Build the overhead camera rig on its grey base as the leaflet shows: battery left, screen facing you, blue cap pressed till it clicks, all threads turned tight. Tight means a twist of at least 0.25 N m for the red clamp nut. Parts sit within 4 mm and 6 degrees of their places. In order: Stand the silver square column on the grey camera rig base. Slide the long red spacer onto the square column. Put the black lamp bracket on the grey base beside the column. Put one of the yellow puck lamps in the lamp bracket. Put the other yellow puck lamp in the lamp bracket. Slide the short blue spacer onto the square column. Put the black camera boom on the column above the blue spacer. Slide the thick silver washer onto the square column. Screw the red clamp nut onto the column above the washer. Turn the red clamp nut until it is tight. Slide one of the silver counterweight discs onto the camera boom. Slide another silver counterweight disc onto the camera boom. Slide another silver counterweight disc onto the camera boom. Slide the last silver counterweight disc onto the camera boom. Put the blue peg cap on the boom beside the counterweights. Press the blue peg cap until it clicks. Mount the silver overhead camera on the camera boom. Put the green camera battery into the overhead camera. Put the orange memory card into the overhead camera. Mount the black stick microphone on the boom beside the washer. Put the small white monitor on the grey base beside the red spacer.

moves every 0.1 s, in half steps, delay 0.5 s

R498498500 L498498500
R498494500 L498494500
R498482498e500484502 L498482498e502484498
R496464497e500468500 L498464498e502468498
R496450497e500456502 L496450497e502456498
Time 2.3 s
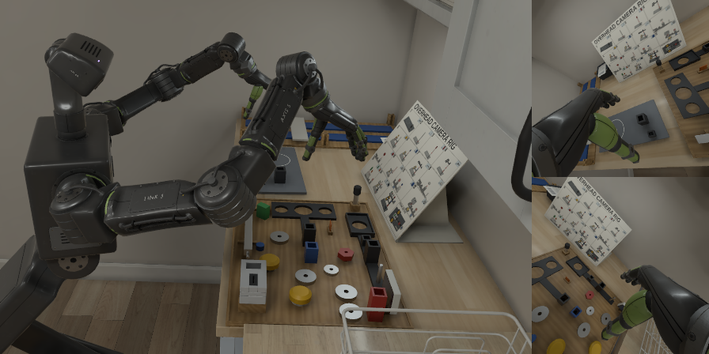C527 R547618511500600499596500528096t515488623i521606624m504606625r487607622l472604602e492613448 L511634612500600500404500472096t515512623i521394624m504394625r487393622l472396602e432625641

R496448499e501454506 L496448499e503454496
R498454500e501458504 L498454500e502458498
R498456500e502460502 L498456500e502460498
R498458498e500460500 L498456498e502460498
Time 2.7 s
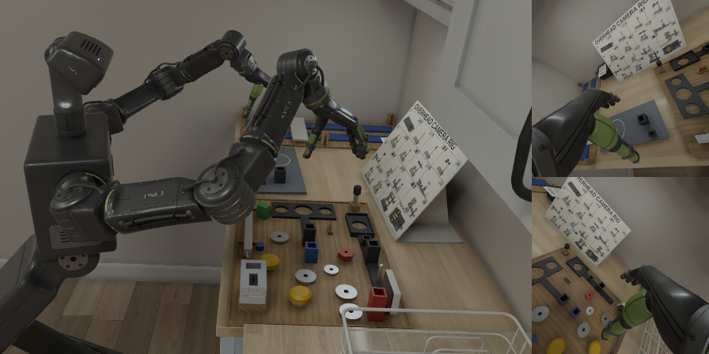C527 R547614511500600499596500528096t515488623i521606624m504606625r487607622l472604602e492609449 L511630612500600500404500472096t515512623i521394624m504394625r487393622l472396602e433622640

R498458498e500460502 L498458498e502460498
R498460498e502462502 L498462498e500462500
R496462499e502462500 L496462499e500462500
R496468499e503466496 L496466499e500466502
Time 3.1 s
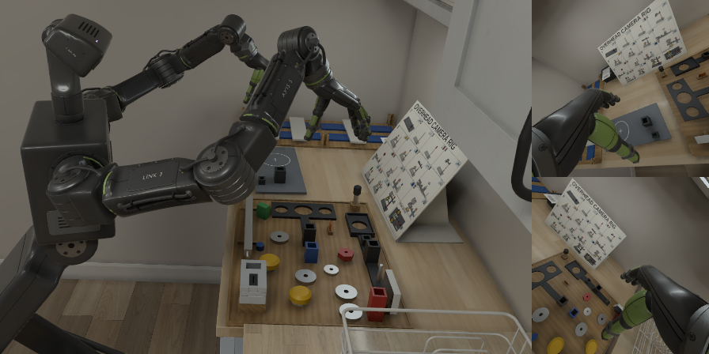C527 R547604511500600499596500528096t515488623i521606624m504606625r487607622l472604602e492599449 L511620612500600500404500472096t515512623i521394624m504394625r487393622l472396602e433612640

R498480500e502478498 L498480500e500478502
hold
hold
hold
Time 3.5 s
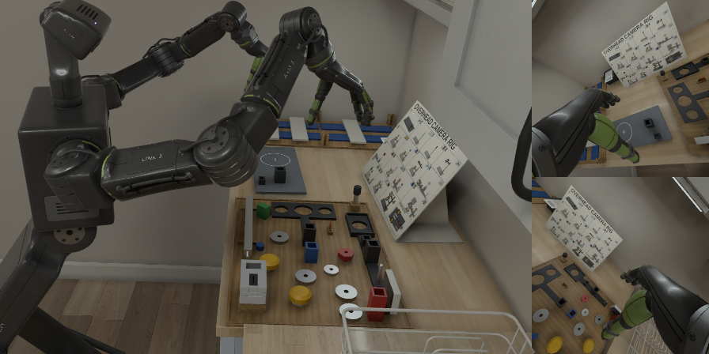C527 R547596511500600499596500528096t515488623i521606624m504606625r487607622l472604602e492591449 L511612612500600500404500472096t515512623i521394624m504394625r487393622l472396602e433603640

hold
hold
hold
Li501500500r500511501l500502501
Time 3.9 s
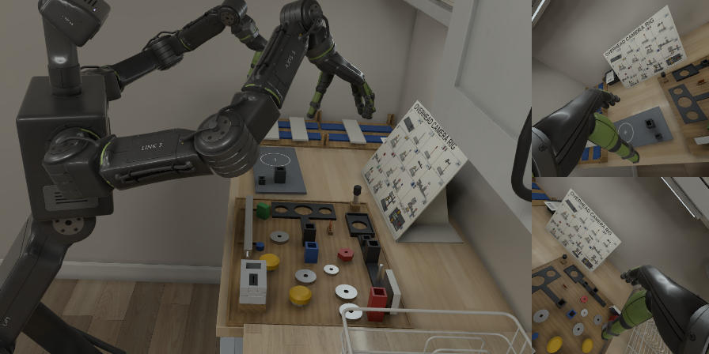C527 R548594511500600499596500528096t515488623i521606624m504606625r487607622l472604602e492588448 L511610612500600500404500472096t515512623i521394624m504394625r487393622l472396602e432601641

Li502500500m501500500r500542494l502524507
R496498497 Li502500500m502500500r502563467l506554496
Lr503549448l507560468
Lr502521458l505536455
Ll501510466
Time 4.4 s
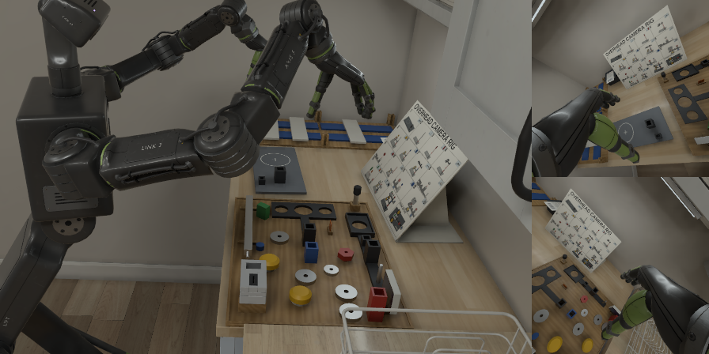C527 R547593511500600499596500528096t515488623i521606624m504606625r487607622l472604602e492588448 L511610612500600500404500472096t515512623i521394624m504394625r488396622l472396603e432601641

hold
Lt500499500i500501500m500501500r500499495l500499495
R488500486 L496508487t500488501i500515501m500512500l501499497
R473504464 L493524469502502500500t500488501
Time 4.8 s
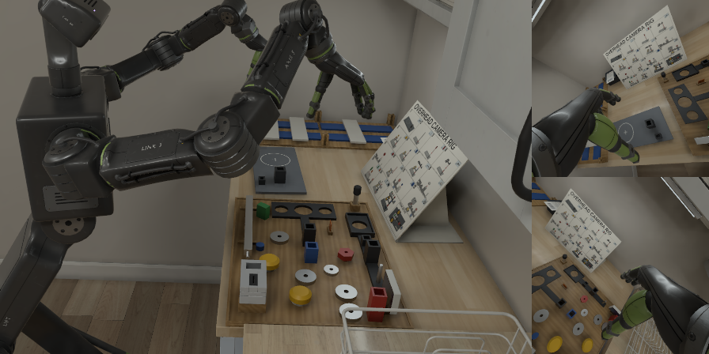C527 R547593511500600499596500528096t515488623i521606624m504606625r487607622l472604602e492588448 L511610612500600500404500472096t515512623i523394624m506394625r490460579l478460585e432601641

R459508437501502496500 L492542446504504501500t500486501i501512500m500512500
R450512418503504494500 L491554428508504501500t500487500i501511500m500512500
R443514409503504492500 L490560420510506503500t500487500i500512500m500512500
R441514408501504492500 L490562418510508503500t500487500i500512500m500512500
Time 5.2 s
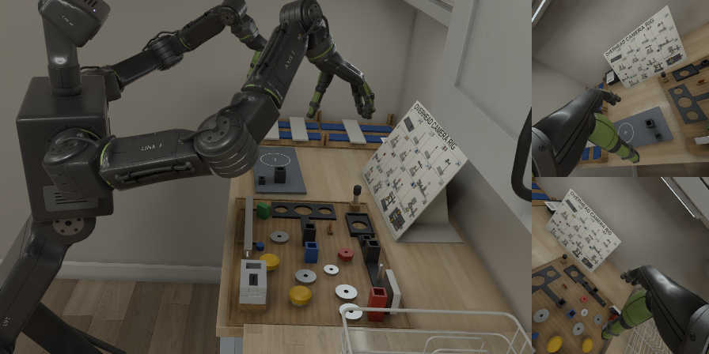C527 R547594511500600499596500528096t515488623i521606624m504606625r487607622l472604602e492588448 L511610612500600500404500472096t515511623i523396625m506395625r490460568l478461561e432601641

R441516410501506490500 L490564420510510503500t500489500i500507500m500512500
R440514412503506490500 L487566421512510502500t500492500i500505500m500505500
R438514414503506490500 L487566423512510502500t500498500i500504500m500505500e542512462
R438514414501506492500 L487566421514510502500t500502500i500501500m500501500
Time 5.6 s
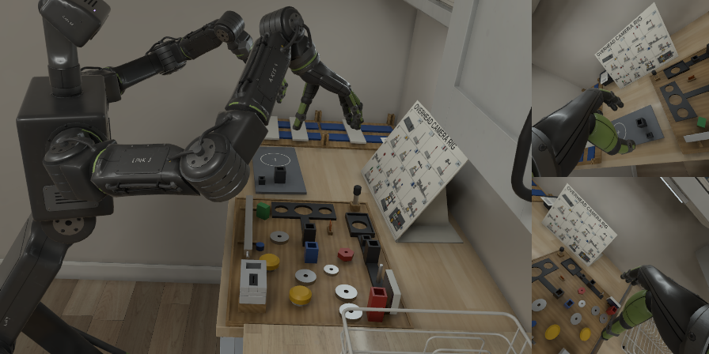C527 R537596494504600501596496526096t515488623i521606624m504606625r487607622l472604602e486594430 L509622597499600505403500475059t515490624i524418625m506415625r490460566l479461560e436605639

R442514416501504492500 L489566422514510502500t500494499i500504499m500505499r500500499l500500499
R447512421501504494500 L489566424512510502500t500500499i500501500m500501500r500501500
R455510435 L489568426512510502500t500493499i500504500m500503499r500500499
R465506452 L489570428512510502500t500501500i500499500m501500500r500500501l500500501
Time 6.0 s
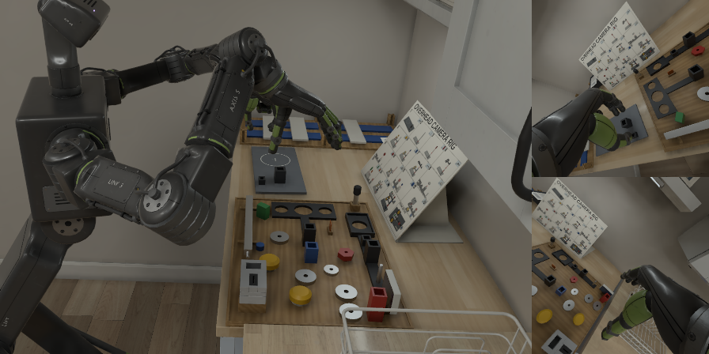C527 R526600477511599503597488522096t515488623i521606624m504606625r487607622l472604602e476600415 L508635582498599512402500481040t515480624i524426625m506424625r490460566l479461560e443608634

R476504472 L490572430510508501500t500501501i500499500
R489500490 L490572432510508501500e533530438
L489572440508508499500e527530441
L490570448506506499500e520534448
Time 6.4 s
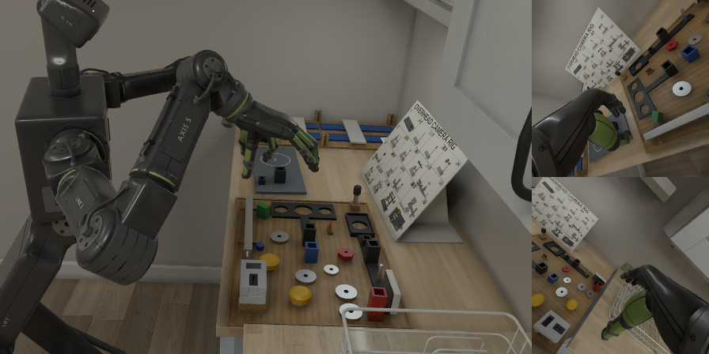C527 R515603459517598504597483518096t515488623i521606624m504606625r487607622l472604602e458607400 L506649565498597523401500489035t515478624i524429625m506428625r490460566l479461559e453612624

L491562464504504501500e512534461
L495550481e506526477
L497534495
hold
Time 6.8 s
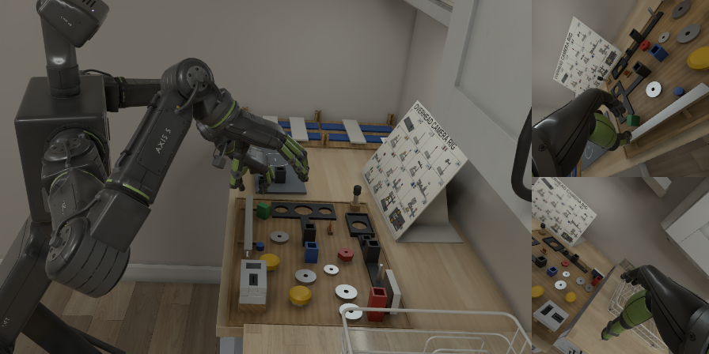C527 R511604453517599504597483519096t515488623i521606624m504606625r487607622l472604602e449609396 L504665550498595531400499495035t515479624i524428625m507428625r490460566l479461560e461619610

hold
hold
hold
hold
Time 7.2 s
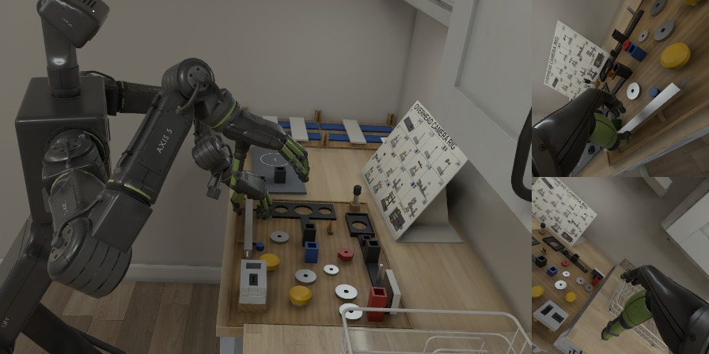C527 R511604453516599504597483519096t515488623i521606624m504606625r487607622l472604602e450609396 L503679543498594534400499497036t515479625i524428625m507428625r490460566l479461560e464626602

R496496501
L495496503
R493494503
L498496502
hold
R498498502
L498502502
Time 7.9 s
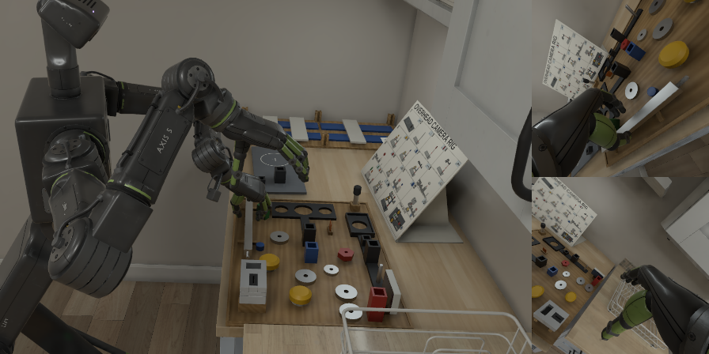C527 R511604453516599504597483519096t515488623i521606624m504606625r487607622l472604602e450609396 L503679543498594534400499497036t515479625i524428625m507428625r490460566l479461560e464627602

L499512504502500498500
L503524505
L504532503500500498500
L500534502500500498500
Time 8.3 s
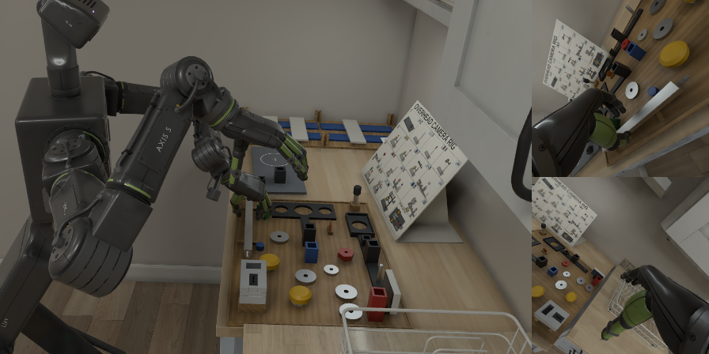C527 R511604453516599504597483519096t515488623i521606624m504606625r487607622l472604602e450609396 L503679544498594534400499497036t515479625i524428625m507428625r490460566l479461560e464626602

L497528504
L498520502
L498510502
hold
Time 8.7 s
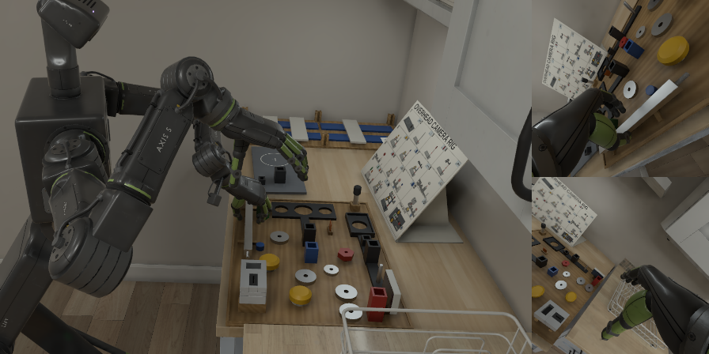C527 R511604453516599504597483519096t515488623i521606624m504606625r487607622l472604602e450609396 L504683544499594535400500497036t515479625i524428625m507428625r490460566l479461560e464628602

hold
Lt500494500i500504500m500504500
hold
Lt500494500i500504500m500504500
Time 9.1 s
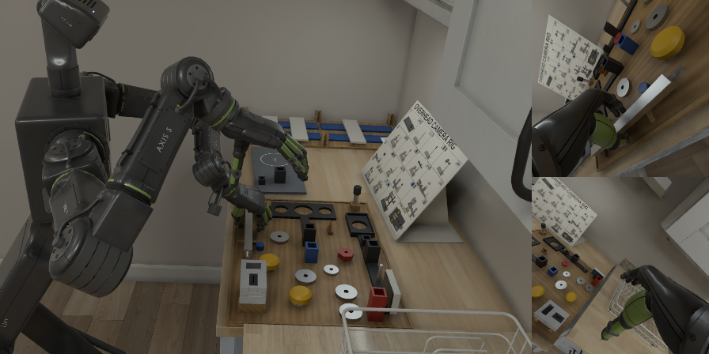C527 R511604453516599504597483519096t515488623i521606624m504606625r487607622l472604602e450609396 L504689544500594535400501497036t515479625i524428625m507428625r490460566l479461560e463632601

Lt500495500i500504500m500504500
Lt500495499i500504500m500504500
Lt500500499i500505500m500504500
Li500505500m500504500
Lt500502500i500505500m500504500
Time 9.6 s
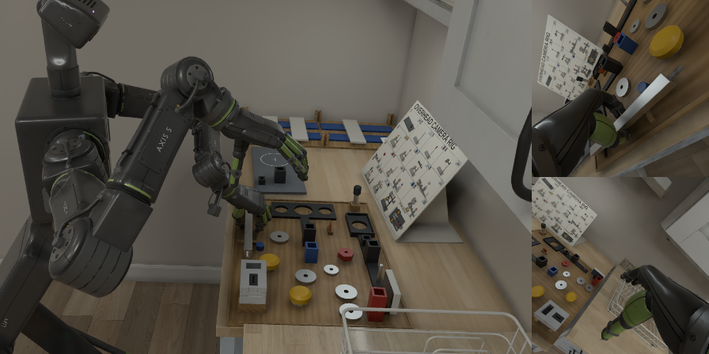C527 R511604453516599504597483519096t515488623i521606624m504606625r487607622l472604602e450609396 L504689544500594535400501497027t515474625i524432625m507432625r490460566l479461560e463632601

Li500503500m500504500
Li500499500m500505500
Lt500495499i499503499m499502499r500500499l500500499
Lt501484496i498509497m499506497r500500497l500500497
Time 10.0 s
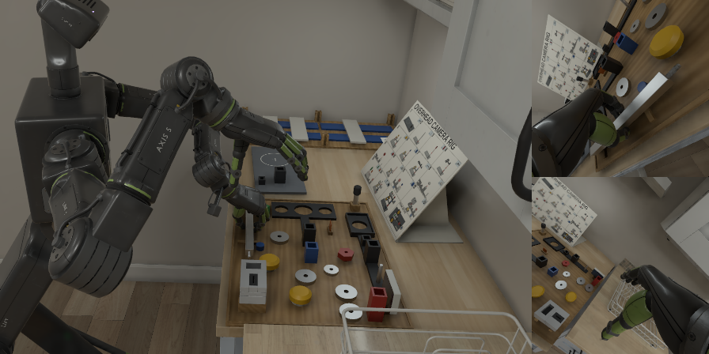C527 R511604453516599504597483519096t515488623i521606624m504606625r487607622l472604602e450609396 L504689544500594535400501497019t515472624i524437625m507437625r490460566l479461560e463632601

Lt502475491i498513495m499511494l501500497
Lt503474490i498514495m499512494r500500497l501499497
L498494502t503474490i498514495m499513494r500500497l501499497
L498484502r500500497
L498468502r500500497l500500498
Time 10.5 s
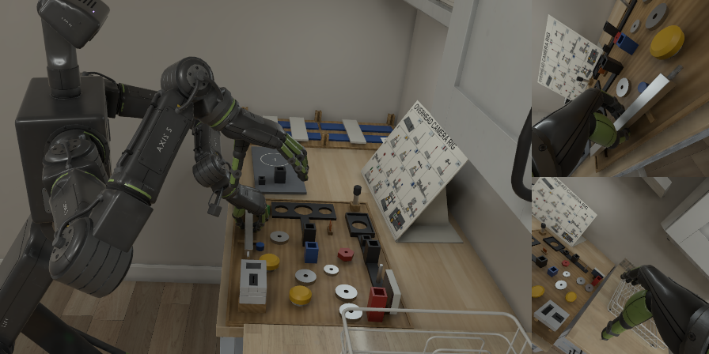C527 R511604453516599504597483519096t515488623i521606624m504606625r487607622l472604602e450609396 L504689544500594535400501497018t515473624i524439625m507440626r490460566l478461560e463632601

L498454500r500500497l500500498
L498448500e506470499
L498452502r500499498l500499498e507468497
L498462502
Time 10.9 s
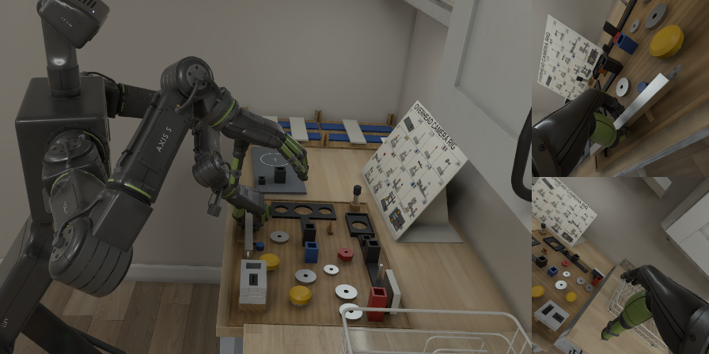C527 R511604453516599504597483519096t515488623i521606624m504606625r487607622l472604602e450609396 L504689544500594535400501497014t515470624i524441625m506440625r490460562l479460556e463632601

L498480502
Li497515495r500499499l500499499
hold
hold
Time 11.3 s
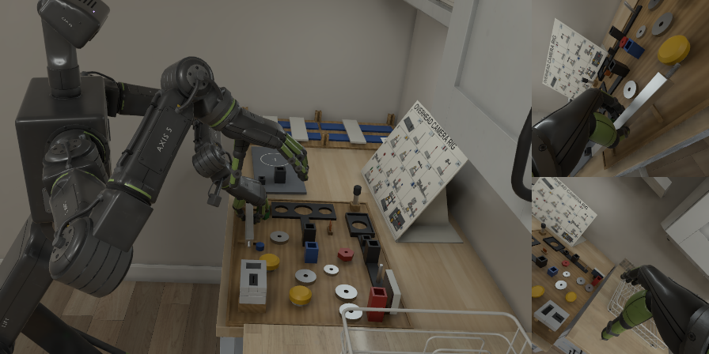C527 R511604453516599504597483519096t515488623i521606624m504606625r487607622l472604602e450609396 L504680544500594535400501497014t515470624i524441625m506440625r490460559l479460553e464626602

L501474510498496500500i497515494r499499499
L505452523492492499500
L507448537484484498500
L509454548478478497500
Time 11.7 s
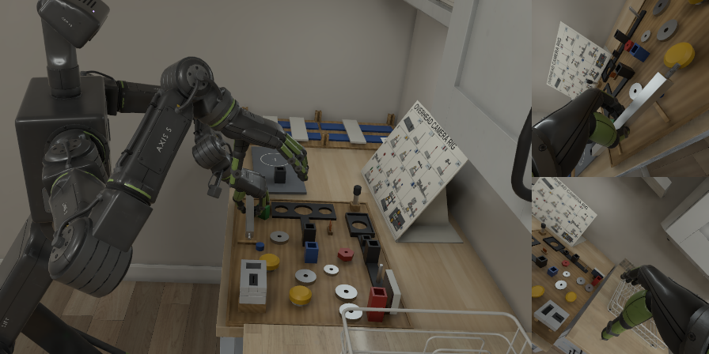C527 R511604453516599504597483519096t515488623i521606624m504606625r487607622l472604602e450609396 L504677544500594535400501497014t515470624i524441625m506440625r490459557l478459552e464625602

L509458550477474494500
L509464546477472494500
L508468542477474494500
L508470542477474492500
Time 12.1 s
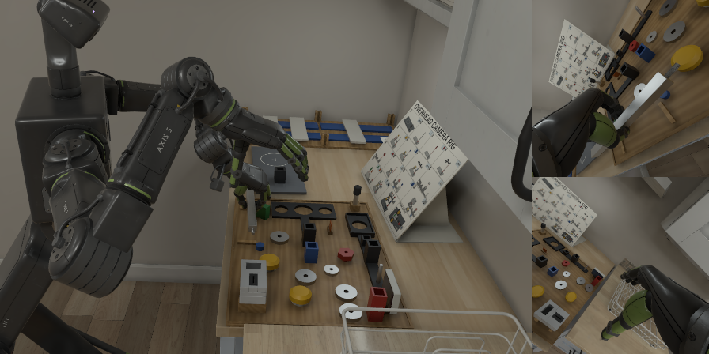C527 R511604453516599504597483519096t515488623i521606624m504606625r487607622l472604602e450609396 L505672546499595532400501494014t515470624i523441626m506441625r490458556l478458551e463623605

L506472541477474491500t502474491m500512494r500499499e474500539
L506472541477474491500e474496537
L506472541479472489500
L504474539480472487500
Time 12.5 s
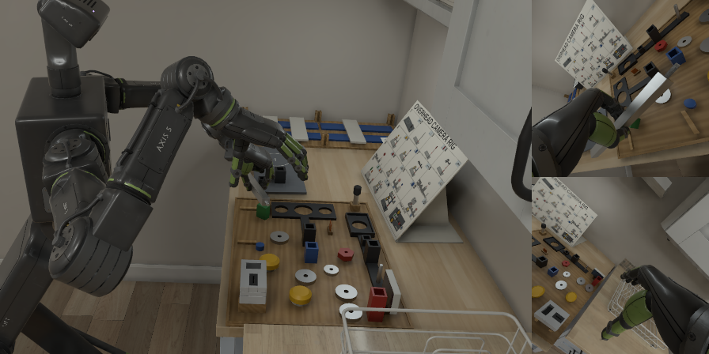C527 R511604454516599503597483519096t515488623i521606624m504606625r487607622l472604602e450609396 L507664556498599515403502476014t515470624i523441626m506441625r490458556l478458551e458623615

L505476537480474487500
L505478537480474485500
L503478537480474483500
L503478537480474483500
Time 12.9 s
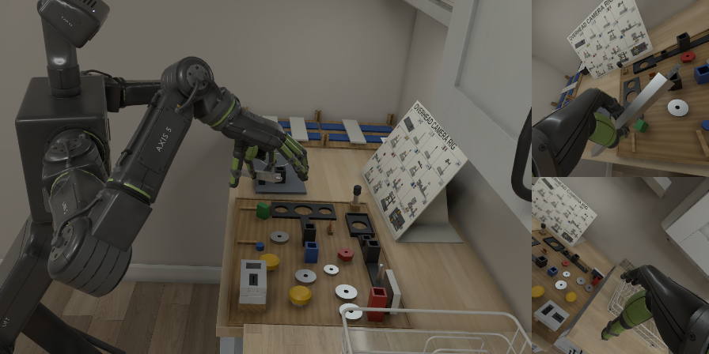C527 R511604453516599504597483519096t515488623i521606624m504606625r487607622l472604602e450609396 L509658564503600497410502457014t514470624i523441626m506441625r490457556l478458551e452623623

L503478537482474483500
L503480537484474483500
L501482535485474482500
L503480535485472480500
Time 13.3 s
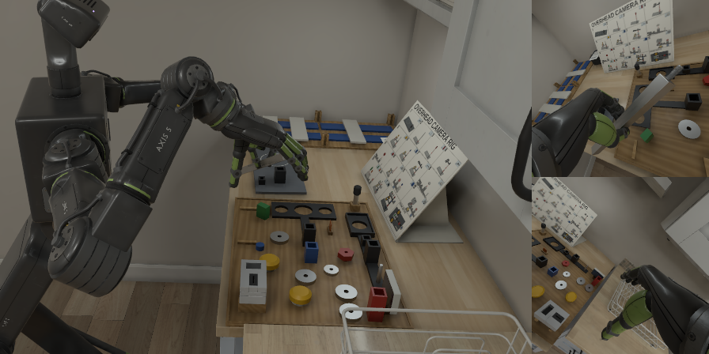C527 R511604453516599504597483519096t515488623i521606624m504606625r487607622l472604602e450609396 L512653571516597484421502439014t514470624i523441625m507441625r490457556l478458551e447625629

L503480535487474480500
L503480535487474478500e482506513
L503482535487474478500e482506513
L503484537489474478500e484508510
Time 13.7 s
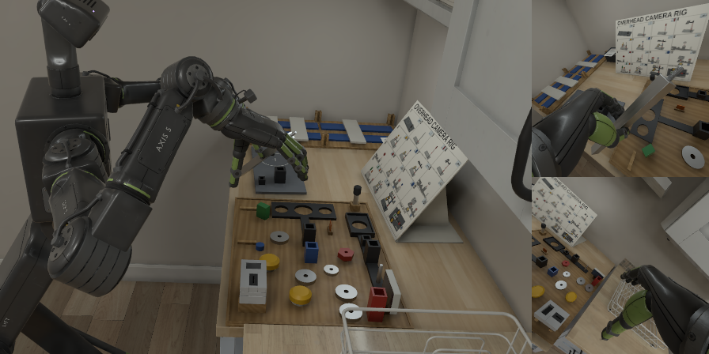C527 R511604453516599504597483519096t515488623i521606624m504606625r487607622l472604602e450609396 L513649579532591475434502425014t514470624i523441625m507441625r490457556l478458551e442627634

L503482537491472476500
L503482537491472476500
L505482537491474476500
L505482537494474475500
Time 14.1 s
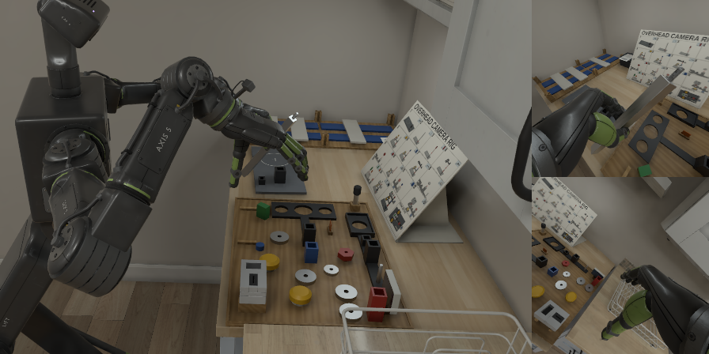C527 R511604453516599504597483519096t515488623i521606624m504606625r487607622l472604602e450609396 L515645586551582474451503413014t514470624i523441625m507441625r490457556l478458551e437630637

L504484539496474475500
L506484539498474475500
L508484544498472475500
L509486546498472475500e500506498
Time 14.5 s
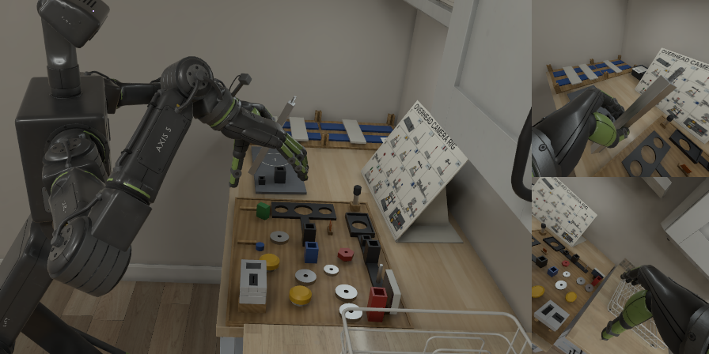C527 R511604453516599504597483519096t515488623i521606624m504606625r487607622l472604602e449609396 L517641595571568482473502404014t513470624i523441625m507441625r490457556l478458551e434632638

L510488552500474474500e498504500
L512494554502476476500
L508512542502484486500t505473490m499512495e492526497
L502524525501494494500e489534494
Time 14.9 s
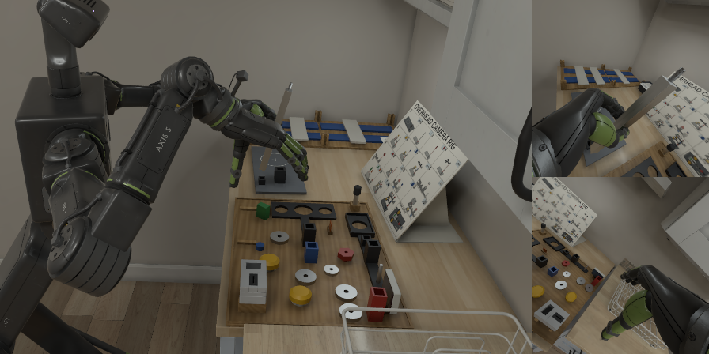C527 R511604453516599504597483519096t515488623i521606624m504606625r487607622l472604602e449609396 L520638603583555493490503401014t513470624i523442625m507441625r490457556l478458551e433635638

L498520512500498498500
hold
hold
hold
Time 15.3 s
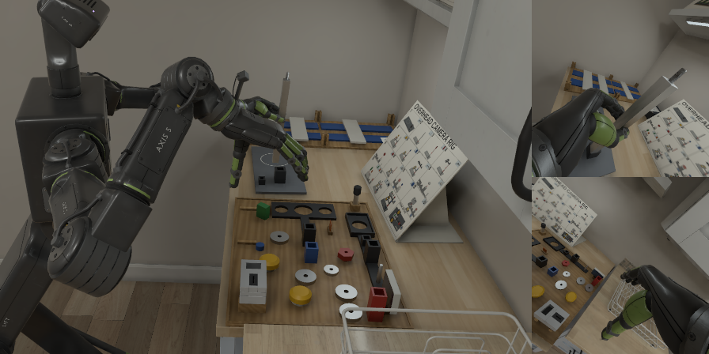C527 R511604453516599504597483519096t515488623i521606624m504606625r487607622l472604602e450609396 L523636614592539510510502401014t513470624i523442625m507441625r490457556l478458551e433637638

hold
L498498502498500500500
L499500504496502499500
L499504506494504499500e490512501
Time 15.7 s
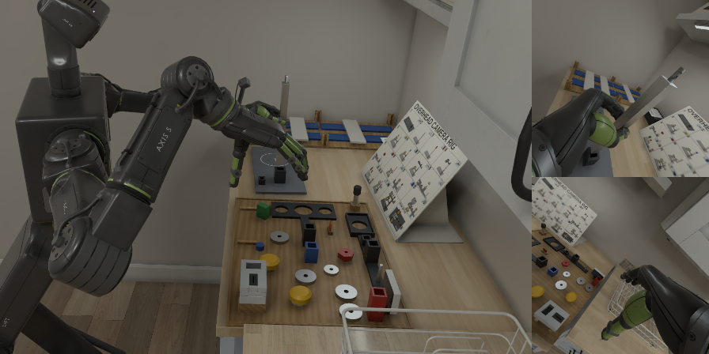C527 R511604453516599504597483519096t515488623i521606624m504606625r487607622l472604602e450609396 L524640618592536513513503401014t513470624i523442625m506441625r490457556l478458551e431641637

L499506506492504499500e486518500
L499508506492504497500
L499508506494504497500
L499508504
L498508502
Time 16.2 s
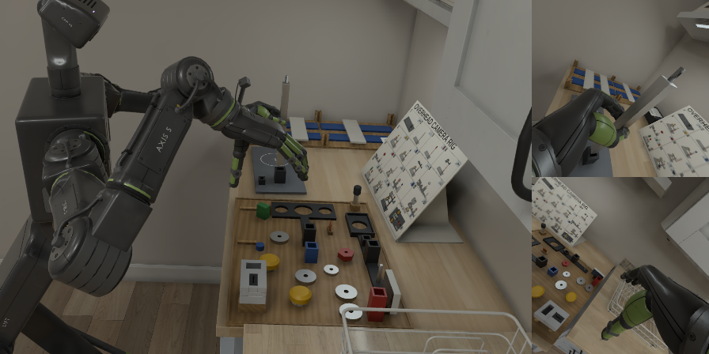C527 R511604453516599504597483519096t515488623i521606624m504606625r487607622l472604602e450609396 L524640618593536512512501401014t513470624i523442625m506441625r490457556l478458551e431641637

L496508501
L496508501e497514495
L498508502e497516493
L498508500e499514494
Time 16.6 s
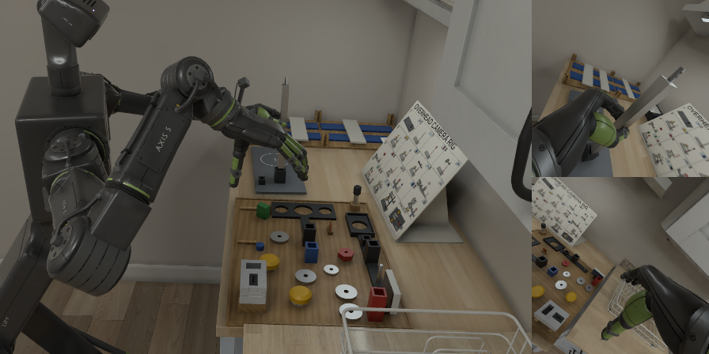C527 R511604453516599503597483519096t515488623i521606624m504606625r487607622l472604602e449609396 L525643619593535507509496401014t513470624i523442625m506441625r490457556l478458551e428644638

L496508499t506473490e499510496
L496508499e497512495
L498508502e497512495
L498508502e497512495
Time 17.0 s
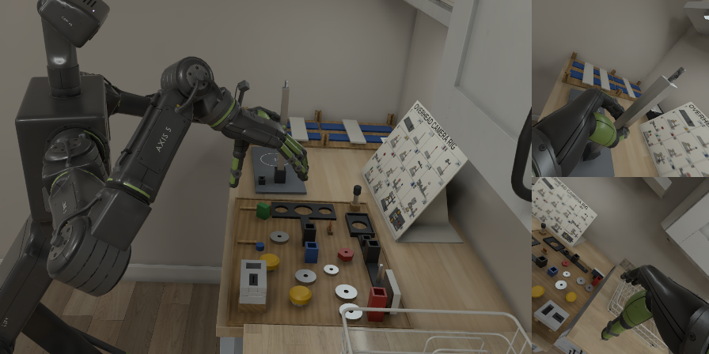C527 R511604453516599503597483519096t515488623i521606624m504606625r487607622l472604602e449609396 L525645619593535507509496401014t513470624i523442625m506441625r490457556l478458551e427646637

L496508501
L496508499
L498508500
L498508500
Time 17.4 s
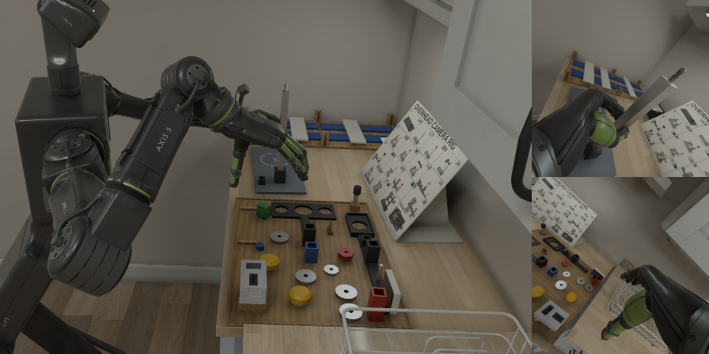C527 R511604453516599504597483519096t515488623i521606624m504606625r487607622l472604602e449609396 L525647619593535507509496400014t513470624i523442625m506441625r490457556l478458551e426649636

L498508502
L496508501
L496508501e495514493
L496508499e495516491
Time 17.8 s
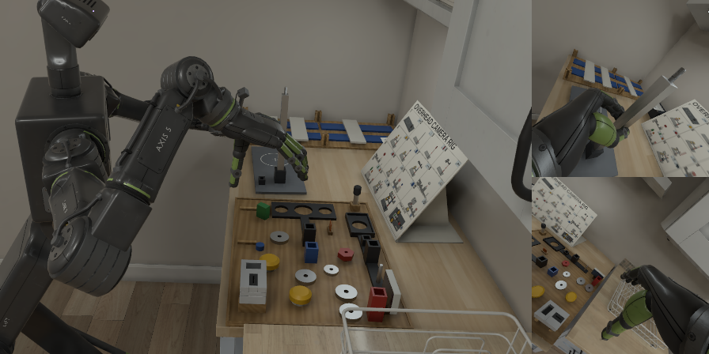C527 R511604453516599504597483519096t515488623i521606624m504606625r487607622l472604602e450609396 L524650619593535507509496400014t514470624i523442625m506441625r490457556l478458551e425651636

L498510500e497512493
L498508502e497512495
L496506501e497510495
L496502499
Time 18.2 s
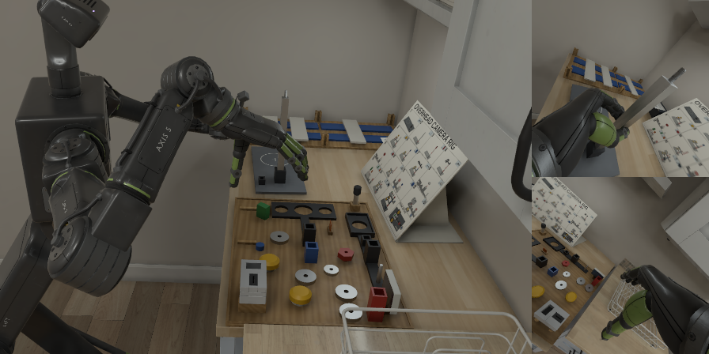C527 R511604453516599504597483519096t515488623i521606624m504606625r487607622l472604602e449609396 L525652619593535507509496400014t514470624i523442625m506441625r490457556l478458551e424653635

hold
hold
hold
hold
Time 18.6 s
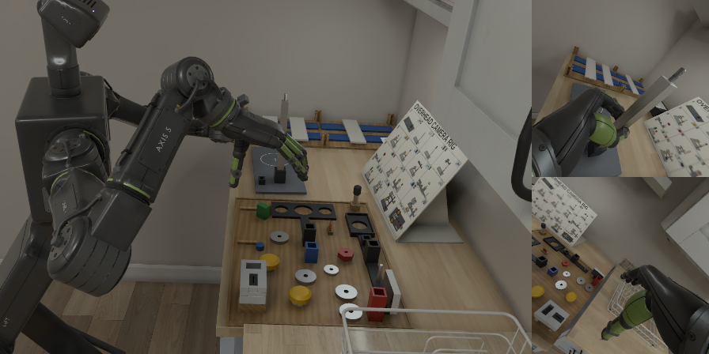C527 R511604453516599503597483519096t515488623i521606624m504606625r487607622l472604602e449609396 L525655619593535507509496400014t514470624i523442625m506441625r490457556l478458551e424655634

Ri501500500r500487501l500497502
Ri502500500m501500500r500460494l502476507
Ri502500500m502500500r502440468l506444494
Rm502500500r503451451l507440465
Rr503478455l504465454
Rr501496477l501493468
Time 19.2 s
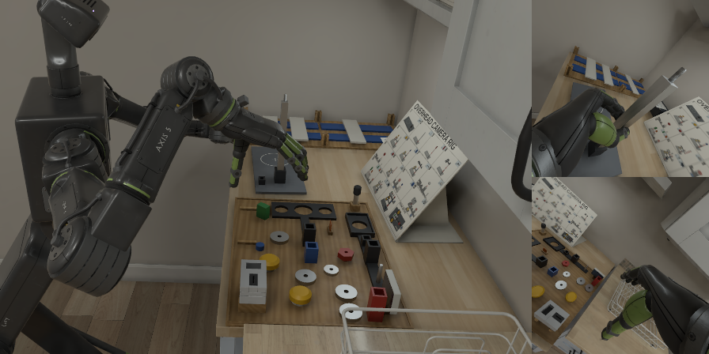C527 R511604453516599504597483519096t515488623i521606624m504606625r487606622l472604602e449609396 L524655619593535507509496400014t514470624i523441625m506441625r490457556l478458551e424655634

Rl500501487
Rt500502501i500497501m500498500r500500497l501501495 L498500502t506476492i499513495m499511495
R512510504502504500500t500512501i500485501m500488500 Lt503489497i500506498m500505498
R531528507504510501500t500511501m500488500 Lt500501500i499499500m500499500
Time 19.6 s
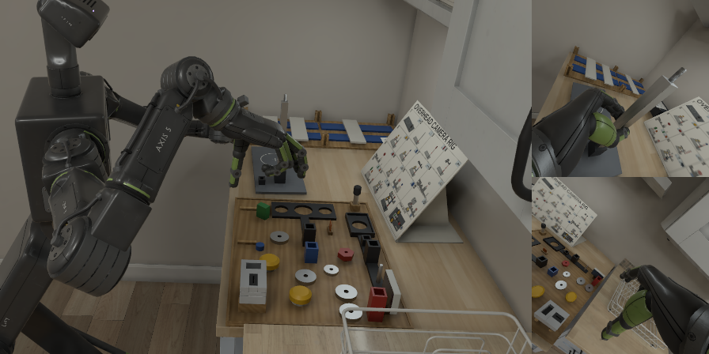C527 R511604453516599504597483519096t515488623i523606624m506606625r490541581l479539583e449609396 L524655619593535507509496400014t514470624i523441625m506441625r490457556l478458551e424655634

R545540511508520501500t500513500i501489500m500488500 Lt499502500i499497500m500497500
R551544512514528502500t500512500i501490500m500488500 Lt500504500i500496500m500496500
R551542512516532502500t500513500i500489500m500488500 Lt500506500i500491500m500491500r500501502l500501501
R547538509516534500500t500507500i500490500m500488500 Lt501504500m500493500r500502506l501502505
